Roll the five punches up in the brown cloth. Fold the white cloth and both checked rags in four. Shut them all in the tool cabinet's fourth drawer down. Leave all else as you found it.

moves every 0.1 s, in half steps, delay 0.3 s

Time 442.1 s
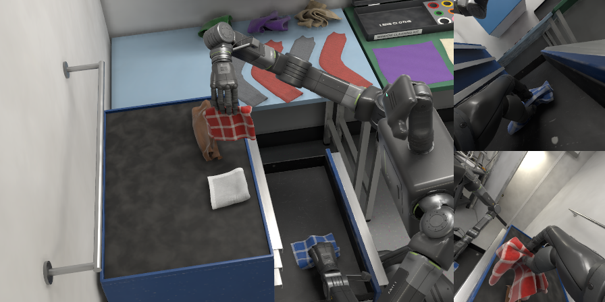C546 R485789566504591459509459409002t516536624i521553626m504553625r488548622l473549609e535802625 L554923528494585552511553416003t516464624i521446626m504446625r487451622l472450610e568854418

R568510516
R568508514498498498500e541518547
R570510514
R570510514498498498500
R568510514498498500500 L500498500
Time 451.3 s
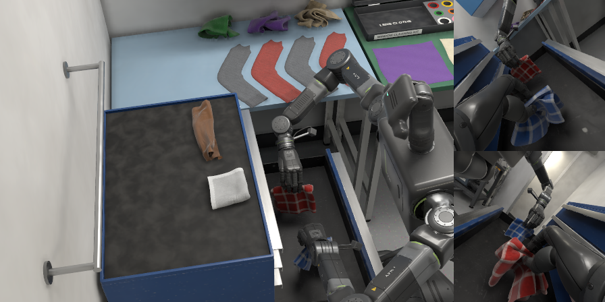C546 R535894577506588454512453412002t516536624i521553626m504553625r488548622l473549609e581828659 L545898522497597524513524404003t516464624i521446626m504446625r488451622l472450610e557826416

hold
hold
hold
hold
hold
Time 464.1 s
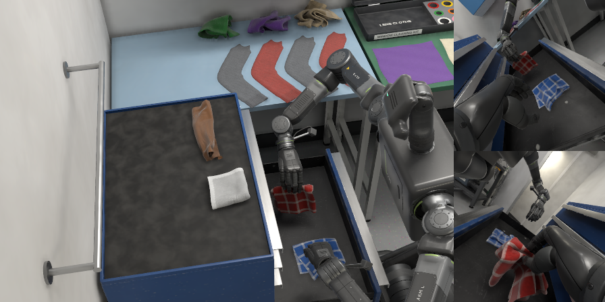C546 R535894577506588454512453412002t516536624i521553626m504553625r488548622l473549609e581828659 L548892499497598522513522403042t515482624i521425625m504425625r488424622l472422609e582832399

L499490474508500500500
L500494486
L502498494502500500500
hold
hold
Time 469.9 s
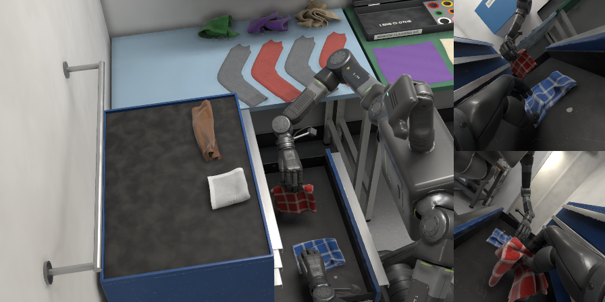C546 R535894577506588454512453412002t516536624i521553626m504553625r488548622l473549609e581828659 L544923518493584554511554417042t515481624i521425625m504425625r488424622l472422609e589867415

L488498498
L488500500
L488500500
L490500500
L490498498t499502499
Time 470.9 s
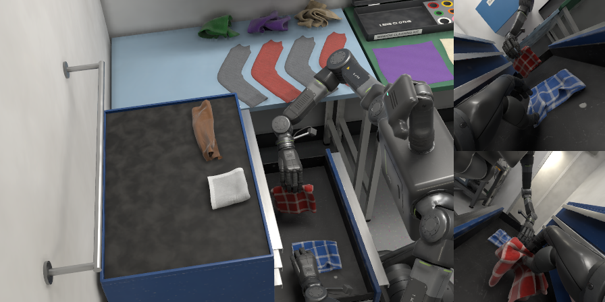C546 R535894577506588454512453412002t516536624i521553626m504553625r488548622l473549609e581828659 L538923519493584554511554417043t515482624i521425625m504425625r488424622l472422609e587868417

hold
L498498498t499500501
Lt500500501
hold
hold
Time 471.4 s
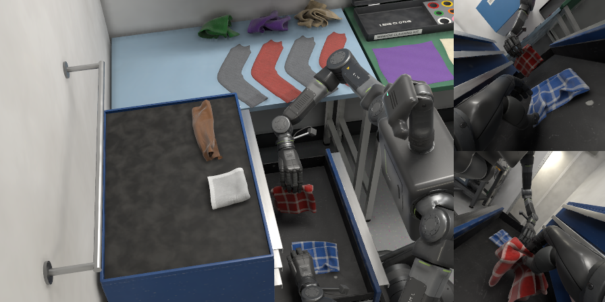C546 R535894577506588454512453412002t516536624i521553626m504553625r488548622l473549609e581828659 L535923519493584554511554417042t515482624i521425625m504425625r488424622l472422609e585868418

L502486498
L502474496
L506458488
L511450478e501462464
L519450466498498500500
L525456457
L531464453498500498500
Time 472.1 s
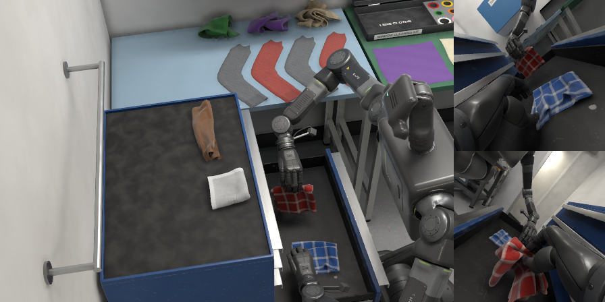C546 R535894577506588454512453412002t516536624i521553626m504553625r488548622l473549609e581828659 L536919518493584554511554417042t515482625i521425625m504425625r488424622l472422609e585866416

L531466451498500500500
L531466451496500500500
L529466453
L525468457
L523474463498500498500
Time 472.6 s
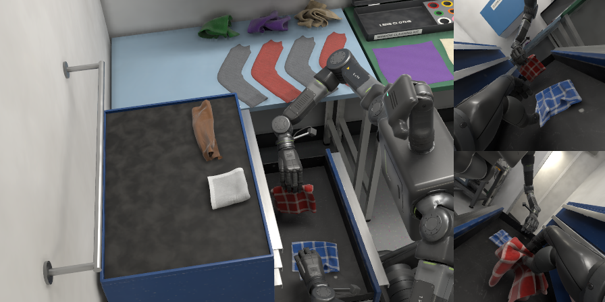C546 R535894577506588454512453412002t516536624i521553626m504553625r488548622l473549609e581828659 L541909508493585552512553416042t515482625i521425625m504425625r488424622l472422609e590856405

L517480472
L514484480498500500500
hold
L504496496
hold
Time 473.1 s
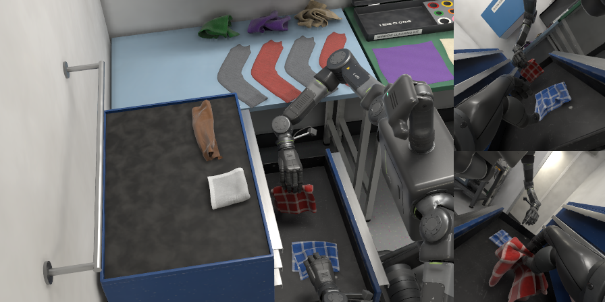C546 R535894577506588454512453412002t516536624i521553626m504553625r488548622l473549609e581828659 L547903499493586550512551415042t515482625i521425625m504425625r488424622l472422609e598848398

hold
R500498506504500500500
R500498512506500502500
R500498522510500502500
R501500528514500502500
R499500532516500502500
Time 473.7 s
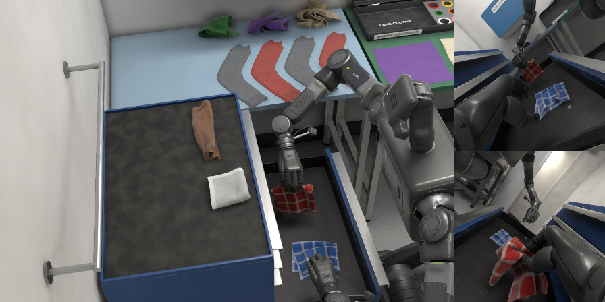C546 R535894578506589455512455412002t516536624i521553626m504553625r488548622l473549609e581827659 L548901497493586550512551415042t515482625i521425625m504425625r488424622l472422609e599847397

R499500532516500502500
R499500532516500504500
R499500532516500504500
R499500532516500502500
R499500532516500502500
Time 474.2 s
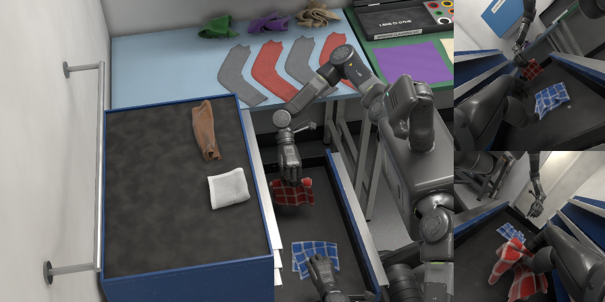C546 R534894585505594466512465407002t516536624i521553626m504553625r488547622l473549609e583824660 L548901497493586550512551415042t515482625i521425625m504425625r488424622l472422609e599847397

R499500532516500502500
R499500532516500502500
R499500532518500502500
R499502532518500504500
R501500532516500504500
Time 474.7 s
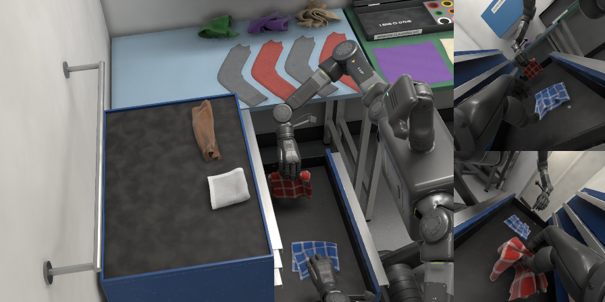C546 R534895594503598478513478403002t516536624i521553626m504553625r488547622l473549609e585820661 L548901497493586550512551415042t515482625i521425625m504425625r488424622l472422609e599847397

R501500532516500502500
R499500532516500502500
R499502530516500502500
R499500530516500502500
R499502530518500504500
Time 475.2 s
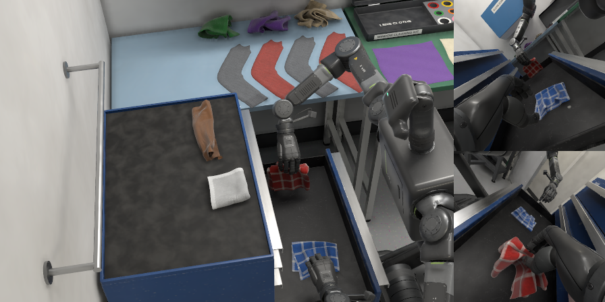C546 R533896602501600492513492401002t516536624i521553626m504553625r488547622l473549609e587817661 L548901497493586550512551415042t515482625i521425625m504425625r488424622l472422609e599847397

R499508528518500504500
R500516520520500504500
R502524508520500502500
R504530498518500502500
R510528488516500502500
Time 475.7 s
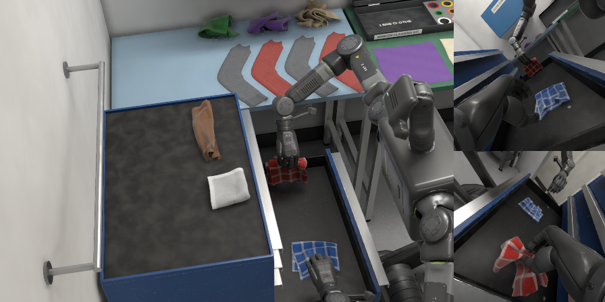C546 R533897610499600505513505401002t516536624i521553626m504552625r488547622l473549609e589815662 L548901497493586550512551415042t515482625i521425625m504425625r488424622l472422609e599847397

R516522480514500502500
R519514474510500502500
R519512474508500502500
R514506484
R508502492
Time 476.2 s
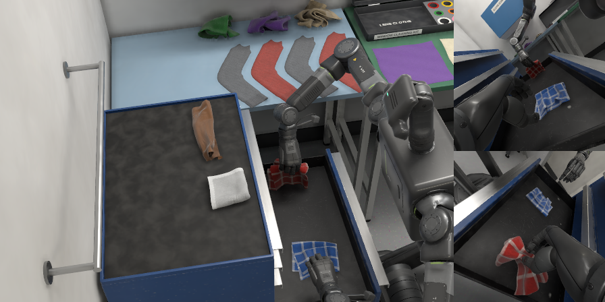C546 R534904610498598519513519403002t516535624i521553626m504552625r488547622l473549609e587818661 L548901497493586550512551415042t515482625i521425625m504425625r488424622l472422609e599847397

hold
hold
hold
hold
hold
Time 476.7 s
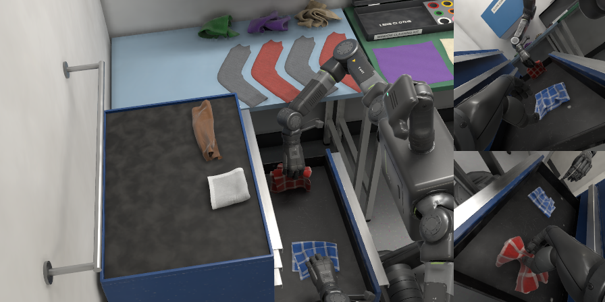C546 R537905606497597523513523403002t516535624i521553626m504552625r488547622l473549609e586819661 L548901497493586550512551415042t515482625i521425625m504425625r488424622l472422609e599847397

R500498502
hold
hold
hold
hold
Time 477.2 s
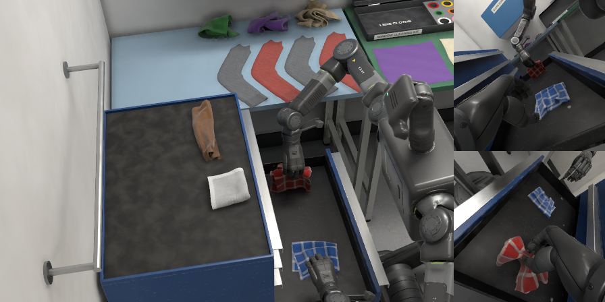C546 R537905606497597523513523403002t516535624i521553626m504552625r488547622l473549609e586819661 L548901497493586550512551415042t515482625i521425625m504425625r488424622l472422609e599847397

hold
R508504488504500500500
R515508478508500502500
R521510470508500502500
R519508470508500502500
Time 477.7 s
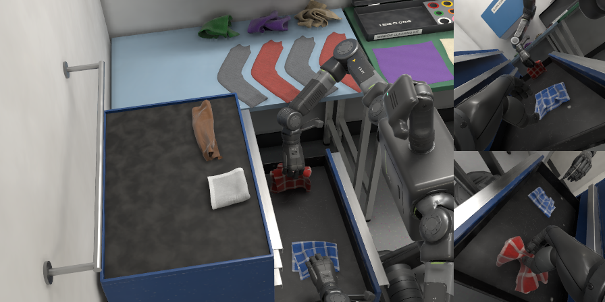C546 R537905607497597523513523403002t516535624i521553626m504552625r488547622l473549609e586819661 L548901497493586550512551415042t515482625i521425625m504425625r488424622l472422609e599847397

R517508468508500500500
R515508466508500502500
R513506466508500502500
R513506466508500502500
R513506466506500500500
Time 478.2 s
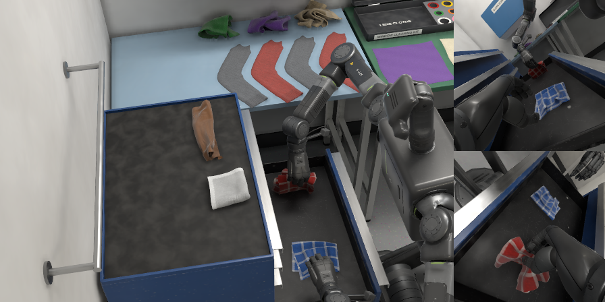C546 R541908600496596529512530405002t516535624i521553626m504552625r488547622l473549609e584823660 L548901497493586550512551415042t515482625i521425625m504425625r488424622l472422609e599847397

R513508466506500500500
R511512468508500500500
R511514470508498502500
R511518470506500502500e476526485
R511518472506500502500e478526485
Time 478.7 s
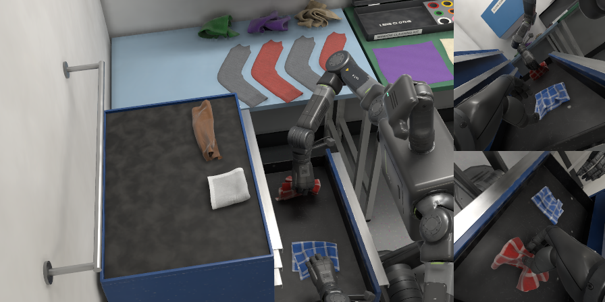C546 R544910593496594534512535407002t516535624i521553626m504552625r488547622l473549609e580829658 L548901497493586550512551415042t515482625i521425625m504425625r488424622l472422609e599847397

R511518472506500500500
R511518472506500500500
R509520472506500502500
R509520472506500502500
R509518470506500502500
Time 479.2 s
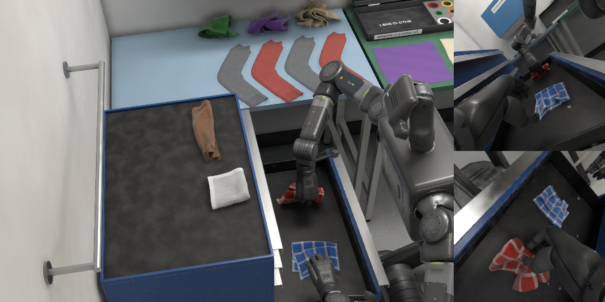C546 R546914586495592540512540409002t516535624i521553626m504552625r488547622l473549609e575836654 L548901497493586550512551415042t515482625i521425625m504425625r488424622l472422609e599847397

R507516470
R505516468504500500500
R505516470504500500500
R505514472
R505510476
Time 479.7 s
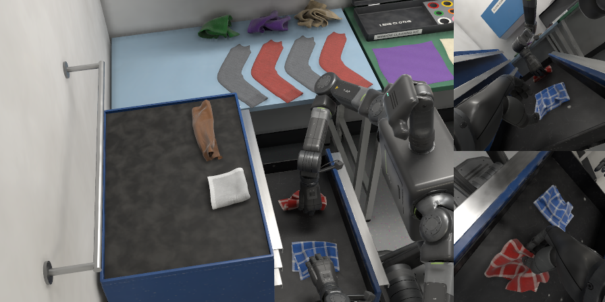C546 R548919579494590544512544411002t516535624i521553626m504552625r488547622l473549609e570845649 L548901497493586550512551415042t515482625i521425625m504425625r488424622l472422609e599847397

R504508482502500500500
R502506488
R500502494
hold
hold
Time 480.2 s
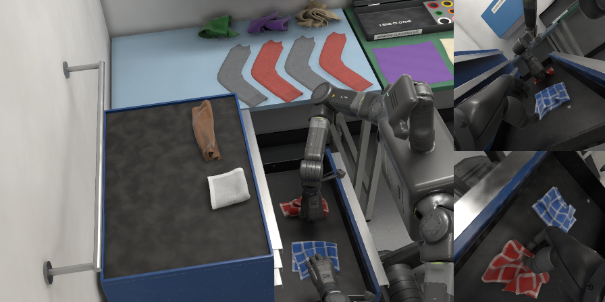C546 R549922573494589546512546412002t516535624i521553626m504552625r488547622l473549609e567852644 L548901497493586550512551415042t515482625i521425625m504425625r488424622l472422609e599847397

hold
R502498498t500511496i500494497m500498499r499502500l499502500
Rt500500499i500505500m500508501r499509501l497511501
R502498494t499488501i500518501m500519501r499526502l497522501
R502496494t499483501i500517500m500516500r500525500l501525500
R502496492t499485501i500517500m500514500r501517499l502516499
R502494492l502508499
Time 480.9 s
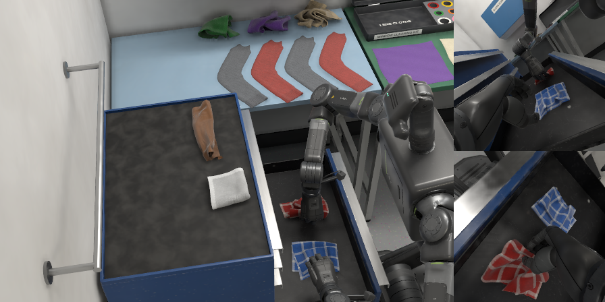C546 R549923572494588546512547412003t516536623i521554625m504554625r487551622l471553610e566853643 L548901497493586550512551415042t515482625i521425625m504425625r488424622l472422609e599847397

R502496492t500497500i500505500l501503499
R502496492i500501500m500502500
R502496494
R502496494
hold
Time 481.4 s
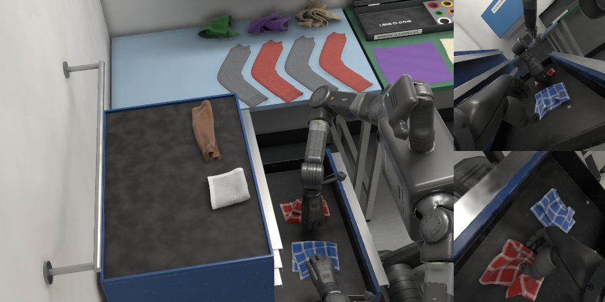C546 R550922570494588546512547412041t515519625i521576626m504575626r487576622l472577609e566854642 L548901497493586550512551415042t515482625i521425625m504425625r488424622l472422609e599847397

R500498498
R500498500
hold
R502498500
hold
hold
